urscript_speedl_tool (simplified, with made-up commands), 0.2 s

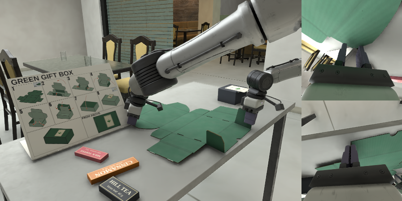R 399 420 902, -13 99 -3, -67 -11 -74, 2. L -94 426 966, -28 91 31, -15 28 -95, 28. Base. Camera 458, -1 33 94, 100 3 0

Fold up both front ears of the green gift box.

right: speedl(in_tool([0.000, 0.000, 0.000, 0.00, 0.00, 0.00]), a=5)
right: rq_move(248)
left: speedl(in_tool([-0.007, 0.003, -0.007, -0.04, 0.09, 0.19]), a=5)
left: rq_move(141)
set_base([0.000, 0.000, 0.00])
